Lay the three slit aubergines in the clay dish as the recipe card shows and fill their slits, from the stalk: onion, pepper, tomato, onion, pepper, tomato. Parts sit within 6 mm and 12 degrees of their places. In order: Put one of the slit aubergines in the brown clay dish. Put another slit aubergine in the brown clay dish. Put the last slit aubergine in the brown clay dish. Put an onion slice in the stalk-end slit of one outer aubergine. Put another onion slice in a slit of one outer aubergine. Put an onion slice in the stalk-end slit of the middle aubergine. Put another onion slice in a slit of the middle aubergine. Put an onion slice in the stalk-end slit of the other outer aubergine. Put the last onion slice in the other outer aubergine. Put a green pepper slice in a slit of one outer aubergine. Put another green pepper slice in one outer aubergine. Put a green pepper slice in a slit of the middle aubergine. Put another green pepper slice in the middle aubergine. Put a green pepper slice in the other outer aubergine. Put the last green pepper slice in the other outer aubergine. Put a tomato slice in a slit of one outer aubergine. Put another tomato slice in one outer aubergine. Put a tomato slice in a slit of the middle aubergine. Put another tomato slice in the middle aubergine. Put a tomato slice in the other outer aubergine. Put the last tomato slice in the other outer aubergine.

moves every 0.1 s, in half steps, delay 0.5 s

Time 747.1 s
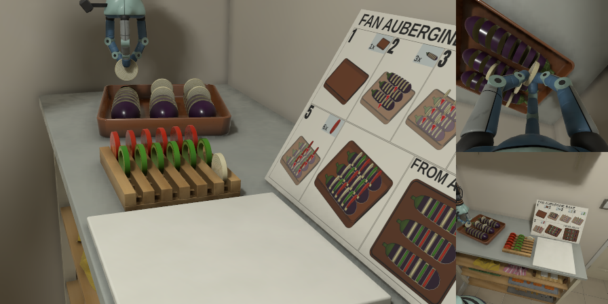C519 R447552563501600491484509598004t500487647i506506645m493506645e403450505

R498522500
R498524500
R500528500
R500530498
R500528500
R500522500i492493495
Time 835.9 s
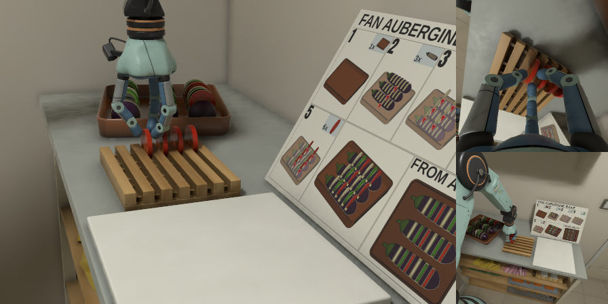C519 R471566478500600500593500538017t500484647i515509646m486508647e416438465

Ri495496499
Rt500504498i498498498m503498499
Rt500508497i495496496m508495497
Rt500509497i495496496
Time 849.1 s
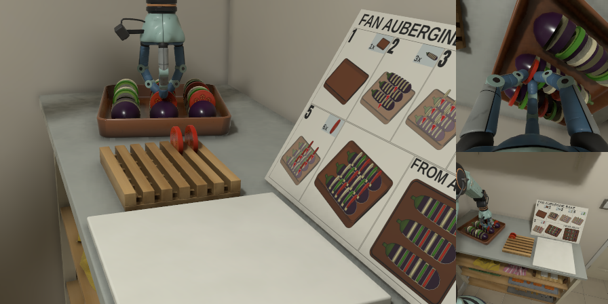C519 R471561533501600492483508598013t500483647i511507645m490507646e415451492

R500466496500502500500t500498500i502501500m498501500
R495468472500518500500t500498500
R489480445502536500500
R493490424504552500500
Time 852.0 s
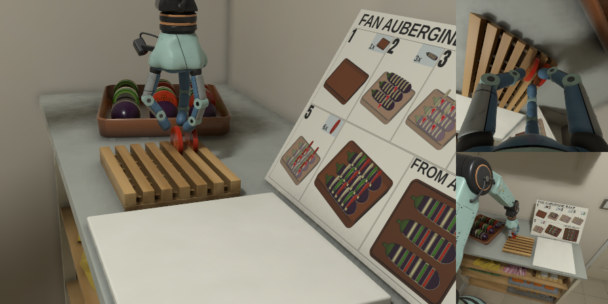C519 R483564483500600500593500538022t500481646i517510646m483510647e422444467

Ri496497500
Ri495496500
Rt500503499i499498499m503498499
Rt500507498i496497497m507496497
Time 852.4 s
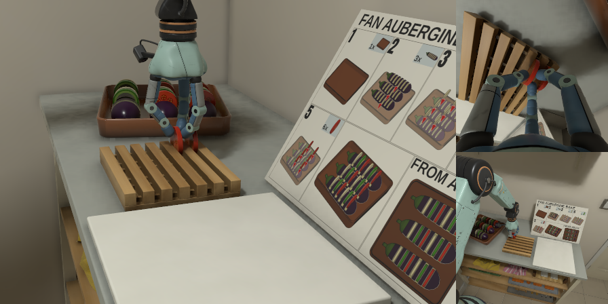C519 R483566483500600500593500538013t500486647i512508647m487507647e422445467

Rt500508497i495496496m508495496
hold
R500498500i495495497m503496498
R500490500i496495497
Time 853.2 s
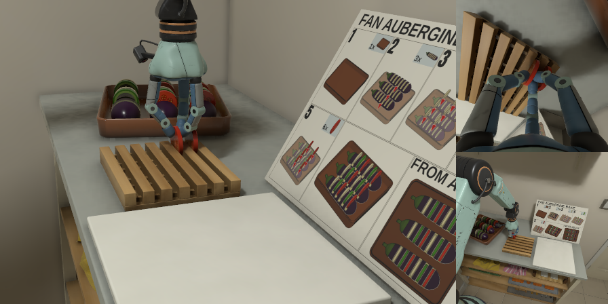C519 R483566483500600500593500538005t500487646i507506646m493506645e422445467

R487438526500486500500
R474456554498470502500
R463476577498456502500i496496497m504497497
R459490588498450502500
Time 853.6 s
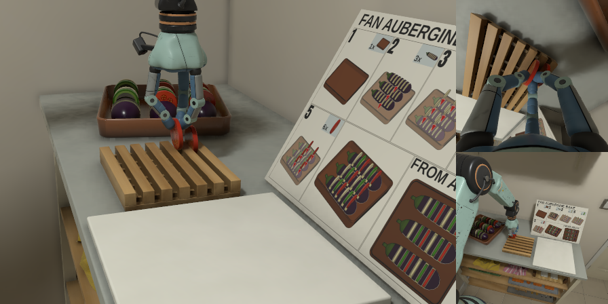C519 R483559483500600500593500538005t500487646i507505646m493506645e418440466

R457498588499450504500
R456500586499450504500
R457500588498450502500
R455500588498450502500
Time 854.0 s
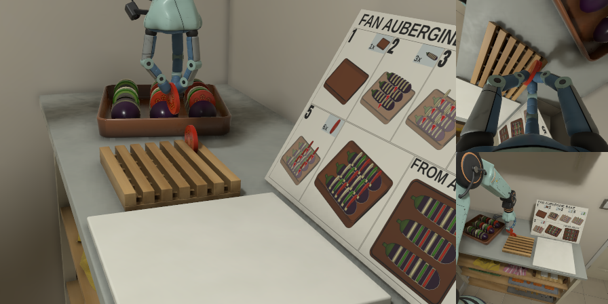C519 R479547492500600499585501553005t500487646i507505645m492505645e411436469

R455502588498450502500
R455502588500448502500
R457500588500448500500
R455500588498450500500
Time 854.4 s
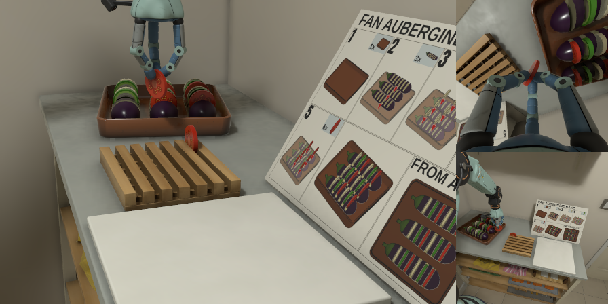C519 R469546511498600497559503581005t500487646i507505645m493506645e408436478

R456504586498452500500
R465516571498458500500
R472524554498466500500
R484520530500480502500
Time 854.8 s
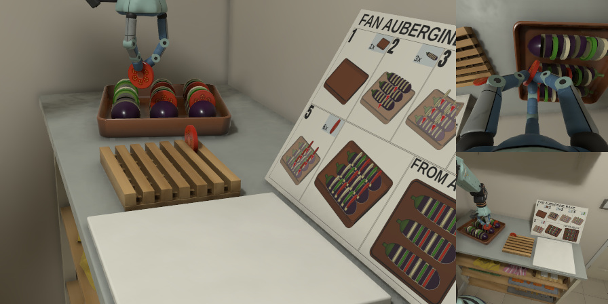C519 R459547530499600495524505597005t500487646i507505645m493506645e404438487

R495510509
R500504500
hold
hold
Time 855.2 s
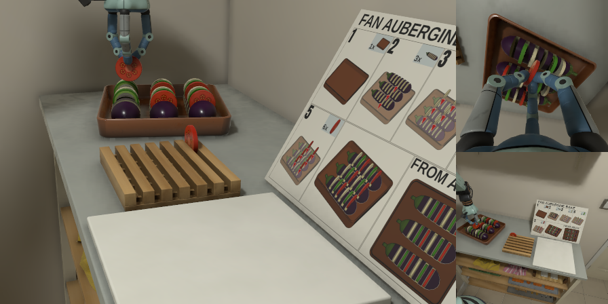C519 R451549547501600493490507599005t500487646i507505645m493506645e402442496

hold
hold
R500508502496502499500
R498516502492502497500
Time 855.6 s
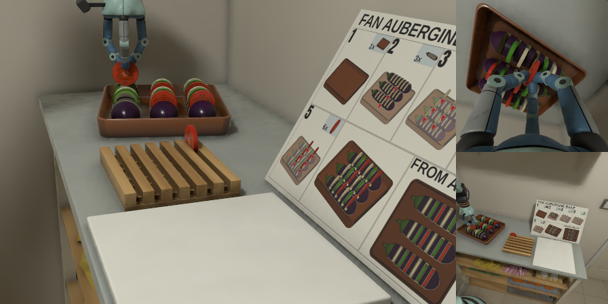C519 R449551549501600493484507598005t500487646i507505645m493506645e403443497

R498522502
R498524500m503496498
R500528498
R500530498
R500528500
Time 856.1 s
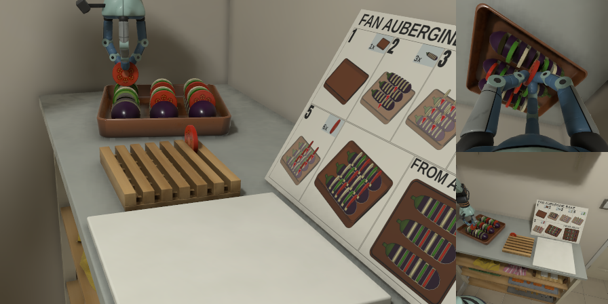C519 R449552550501600491485509598005t500487646i507505645m493506645e403444498

R500522500t500505498i497497498m502497499
R500514500t500502499i499499499m501499499
R500508502t500499500i501500500m499501500
Rt500497500i503501500m497502500
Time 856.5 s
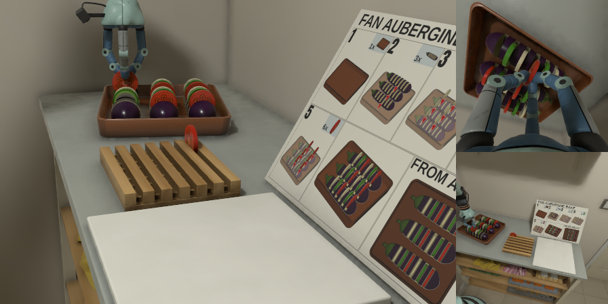C519 R449558550502599489485511598005t500487646i507505645m493505645e404447500

Rt500495500i505502500m495502500
Rt500494500i508504501m493503501
Rt500497500i507503501m494502501
Rm495502501
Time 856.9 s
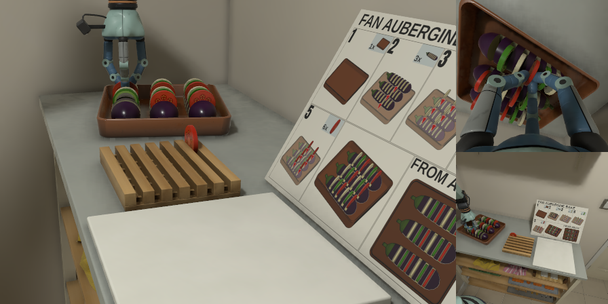C519 R449562550502599489485511598006t500486647i507506645m493506645e405449501

hold
R500496500
R500478500
R503464494500504500500t500499500i502501501m498501501
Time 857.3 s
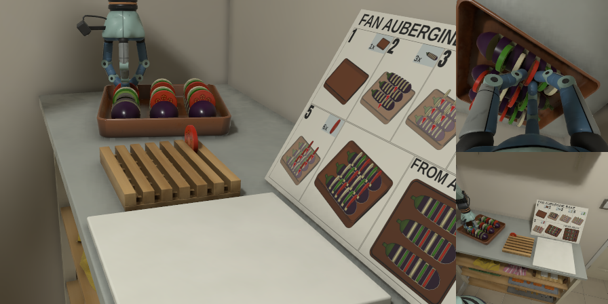C519 R449562550502599489485511598017t500480647i513508646m487508645e405449501

R518466469500516500500
R535476443502530500500i502501500
R549488423504544501500m499500500
R555496410504554501500
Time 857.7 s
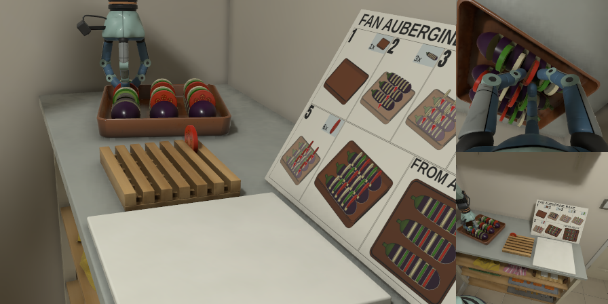C519 R449561550502599489485511598022t500480647i516510646m484510646e405448501

R557500408504556500500
R557500408504554498500
R559498406504556498500
R557500406504556498500
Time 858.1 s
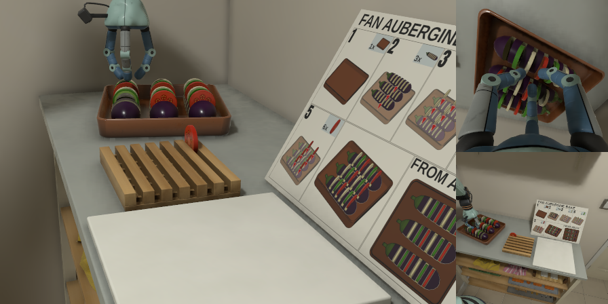C519 R454555542500600491501509600025t500479647i518511647m482511647e407444493

R557500406504556498500
R557500408502554498500
R557500408501554496500
R553502411501552496500
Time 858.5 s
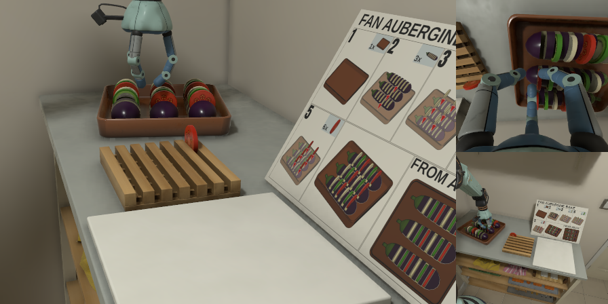C519 R467555522498600495542506591026t500479647i518511646m482511647e412442483

R547510422501548496500
R537516439500538496500
R522512467500520498500
R507506489
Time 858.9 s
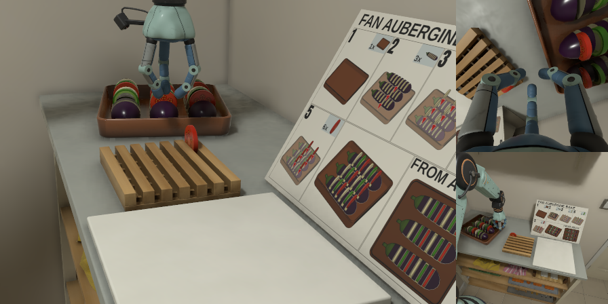C519 R479555501498600499576503565026t500479647i518511646m482511647e417442473

R500504498
hold
hold
R500504500
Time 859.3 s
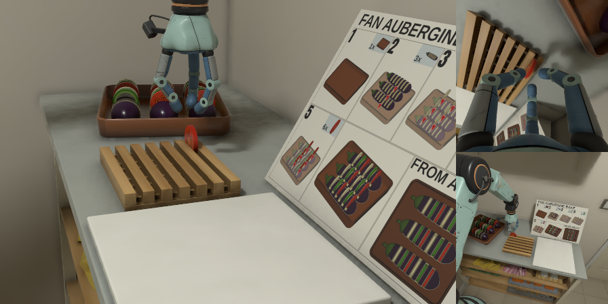C519 R489557486500600500593500538026t500479647i518511646m482511647e421444467

R500514502
R498524502
R500530500
R500530500t500505500i496498500m505497500
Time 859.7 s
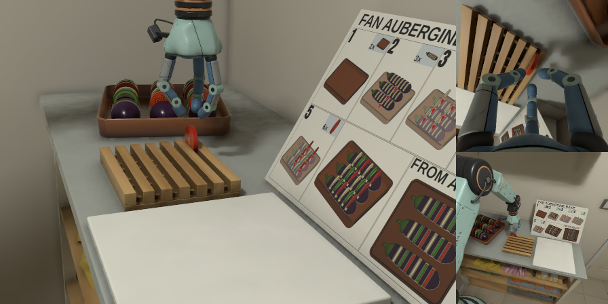C519 R489558486500600500593500537026t500479647i518511646m482511647e422445467

R500524500
R500516500t500505500i496497500
R500508500t500506500i496497500m505497500
R500504500t500505500i496497500m505497500
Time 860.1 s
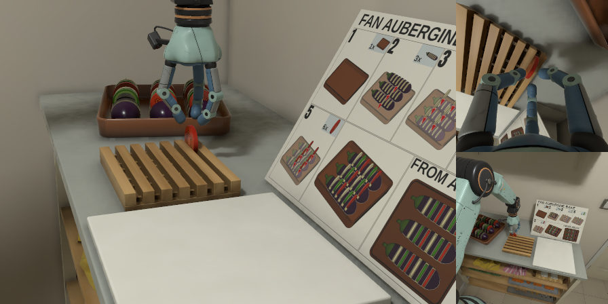C519 R489562486500600500593500538026t500479647i518511646m482511647e423447468

R500502500t500501500i496497500m505497500
Ri495497500m500500499
Ri495497499
Ri495497499
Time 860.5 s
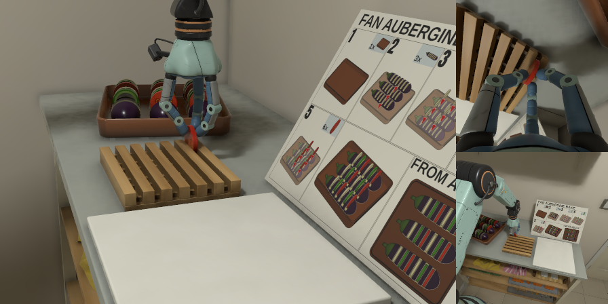C519 R489566486500600500593500538015t500485647i514508647m487508647e425449468

Rt500503499i498498499m502498499
Rt500506497i495496497m506496497
Rt500508496i494495496m508495496
Rm506496497
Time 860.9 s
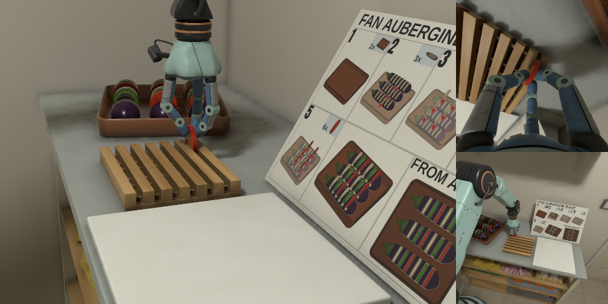C519 R489566486500600500593500538011t500485647i510506647m489507647e425449468

R500498500m503496498
R500490500t500506498i496495497m502496499
R500478500
R500454500
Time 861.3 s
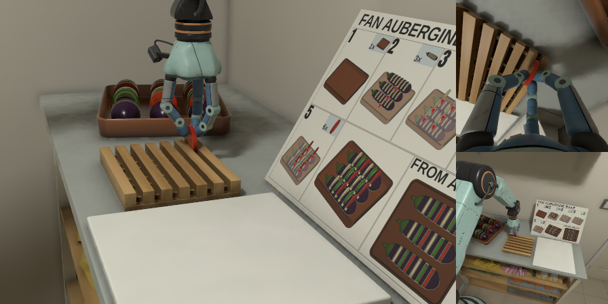C519 R489566486500600500593500538006t500486647i507506646m492506645e425449468

R498432502500498500500t500506497i495496497m504496498
R489426511500490500500
R477434527498478502500
R458456554498456502500
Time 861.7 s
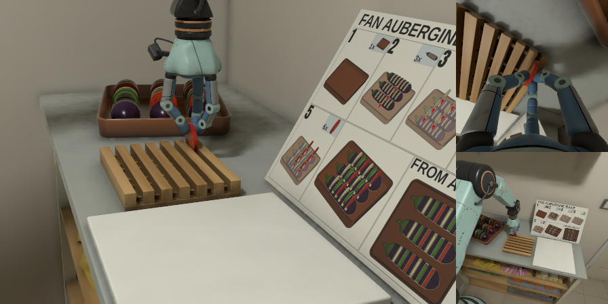C519 R489564486500600500593500538005t500487647i507505646m492506645e424447468

R443480574499438504500
R436492583497432504500
R434498583496430502500
R432500583496430502500
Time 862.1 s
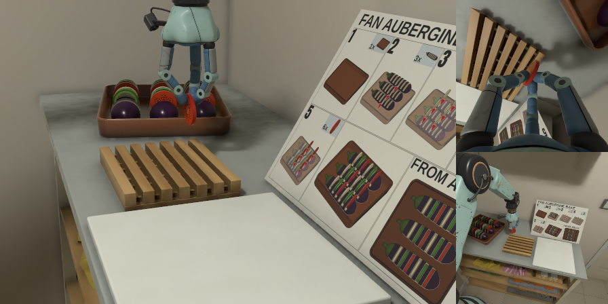C519 R487549488500600500589500545005t500487647i507506646m492505645e417440468

R432500583496430502500
R434500583498430502500
R436502581498432502500
R442514570496438502500
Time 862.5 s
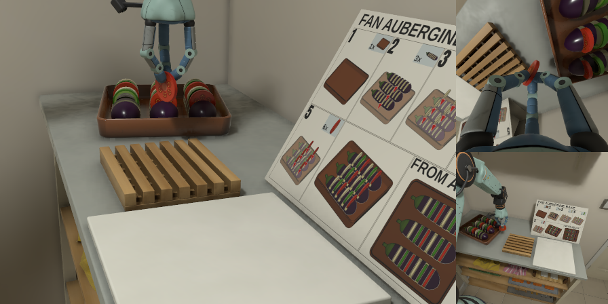C519 R473546505499600497557503582005t500487647i507506646m493505645e410436474

R456526554498450500500
R476522531500472500500
R491512509
Ri496495497m504496497
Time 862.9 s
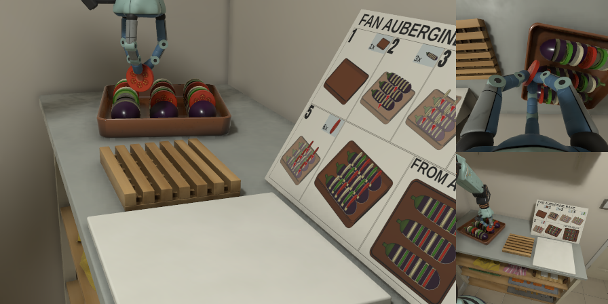C519 R458547523500600494507506600005t500487647i507506646m493505645e403435482

hold
hold
hold
hold
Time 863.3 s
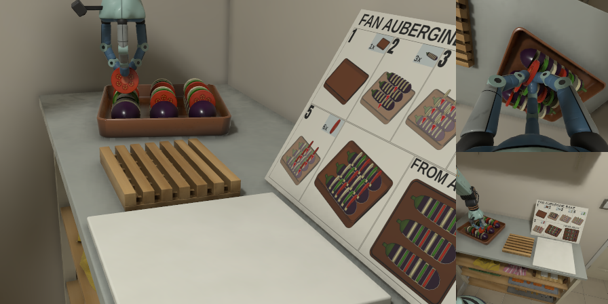C519 R452551530502600493484508598005t500487647i507506646m493505645e402436487

R500508500502498502500
R498518498
R498522498502498502500
R498522500
R500528500
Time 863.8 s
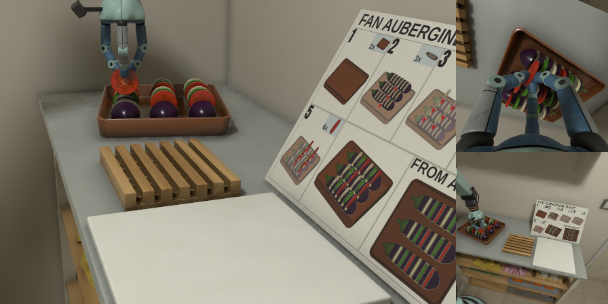C519 R452551530502600493484507598004t500487647i507505646m493505645e402436487

R500532500
R500528500
R500520500i496496497m503497498
R500514502t500503498i499498498m500499499
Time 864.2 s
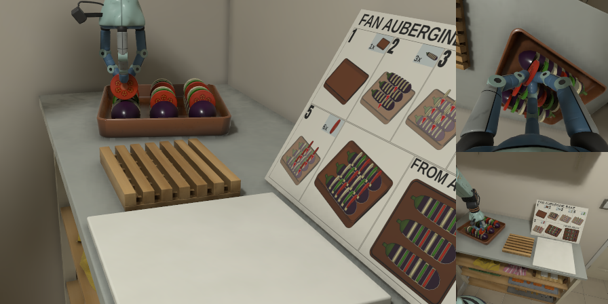C519 R452555530500600494483506598004t500487647i507505646m493505645e404438487

R500508502t500498499i505502500m495502500
R498504502t500495500i509504501m491504501
Rt500495500i510504501m491504502
R500500500t500496500i508503501
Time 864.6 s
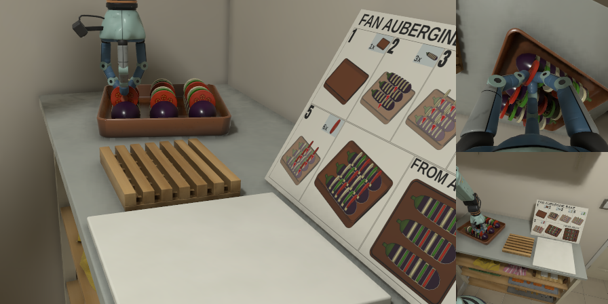C519 R452561530500600494482506598004t500487647i507505646m493505645e406440489

Rt500498500i503501501
hold
hold
R500484500
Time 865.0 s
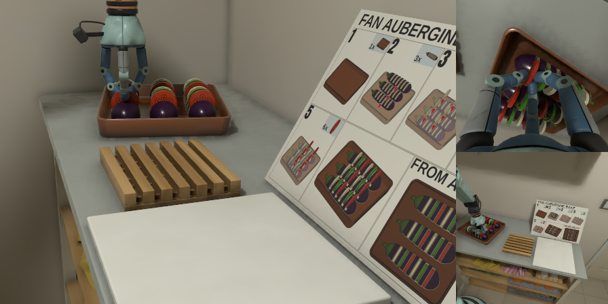C519 R452562530500600495482505598014t500483646i512508646m487508645e406441490

R500466500t500494500i505503500m495503500
R498444500t500487500i512507500m488507500
R498430498
R493420495t500492500
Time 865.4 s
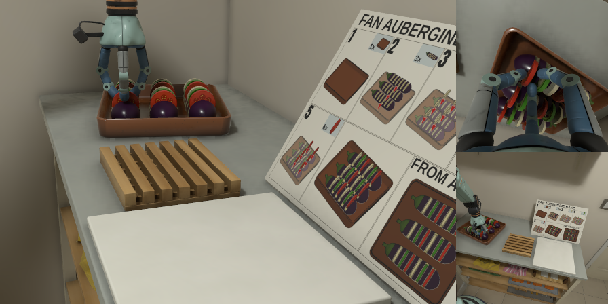C519 R452562530500600495482505598023t500480646i517510647m483510647e406441490

R489416489
R484424486
R482436484
R487456490
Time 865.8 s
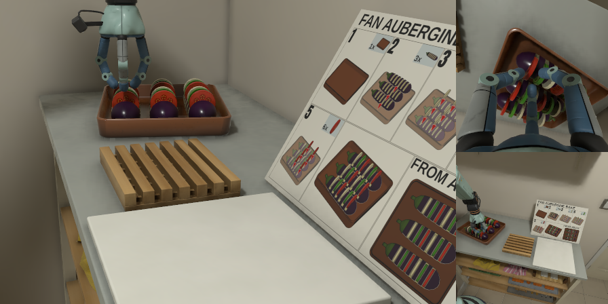C519 R452553530501600495482505598038t500472647i523513647m477514647e402436486

R491476493
R496490497
hold
R500498500
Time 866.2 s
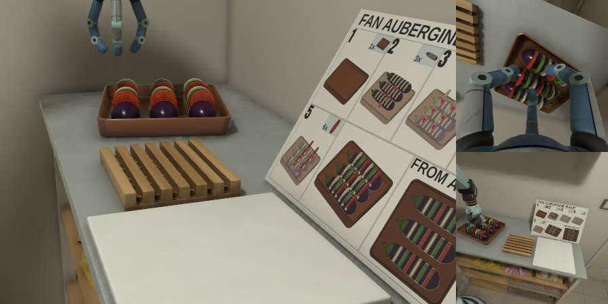C519 R449536528501600495482505598050t500467647i528516647m471517647e394428479

hold
hold
hold
hold
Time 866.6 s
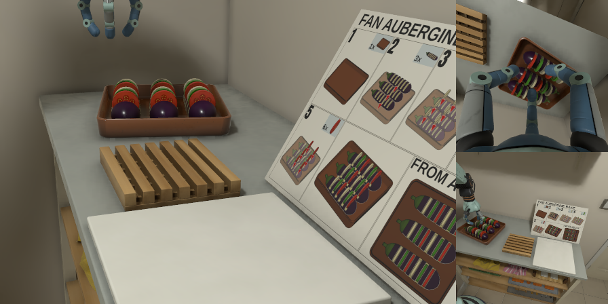C519 R447531526501600495482505598050t500467647i529516647m471517647e392427478

hold
hold
hold
hold
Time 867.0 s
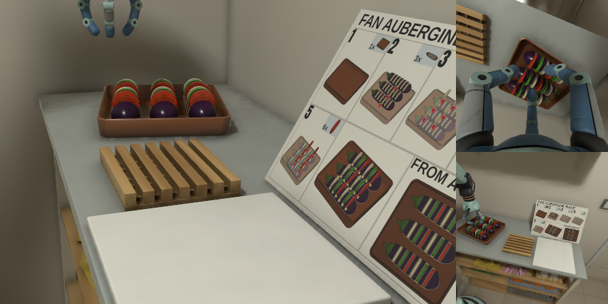C519 R447531526500600495482505598050t500467647i529516647m471517647e392427477

hold
hold
hold
hold
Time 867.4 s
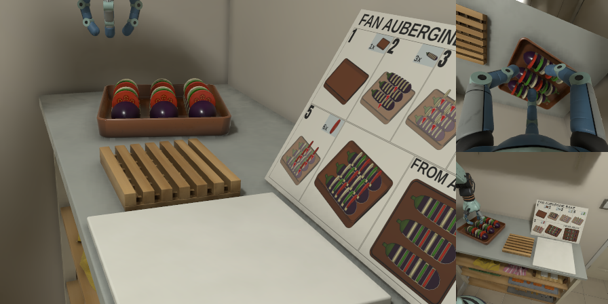C519 R447531526500600495482505598050t500467647i529516647m471517647e392427478

done
